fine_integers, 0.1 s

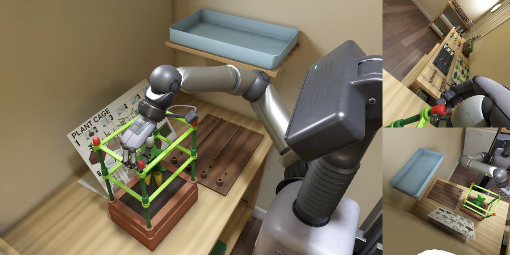R 424 55 1151, 2 3 -100, 19 98 3, 11, tips 13 28 104, 20 51 105, 5 51 105, -8 36 47. Base. Camera 87 392 1657, 39 -65 -65, -85 -52 1
42384,5529,115088,3029,31146,523,1061,1325,2770,10440,2003,5129,10509,475,5054,10522,-847,3629,4722,0,0,0

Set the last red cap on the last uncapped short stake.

42379,5607,114500,3023,31160,509,0,1409,3552,10233,1923,4726,10395,473,4586,10331,-845,3633,4714,2,-2,0
